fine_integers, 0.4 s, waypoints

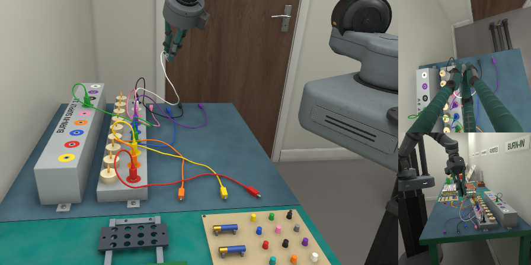R 629 181 195, 55 -12 -83, 5 -98 17, 14. Base. Camera -219 686 415, 72 -54 -44, -57 -82 6
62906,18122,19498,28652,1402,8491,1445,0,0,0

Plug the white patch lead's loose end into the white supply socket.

67298,26406,19166,31308,-6014,7084,0,9,-2,-2
